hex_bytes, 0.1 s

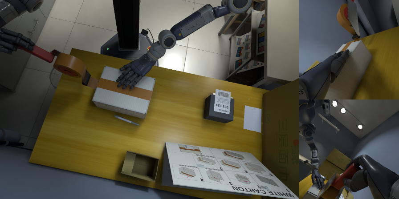R -384 596 367, 89 43 -17, 42 -90 -11, 17, tips 17 28 124, 25 60 125, 7 60 125, -11 43 56, -22 42 51. L -15 823 371, -22 96 -19, 72 29 63, 30, tips 55 -104 74, 27 -143 97, 4 -154 101, -18 -144 98, -40 -123 85. Base. Camera 1645, 7 95 29, 100 -7 0

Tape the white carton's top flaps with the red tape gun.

7578887C380685F7BEFA4800800800800800800800800800800800800800800800800800800800800800D79800800800800800800800800800800800800800800800800800800
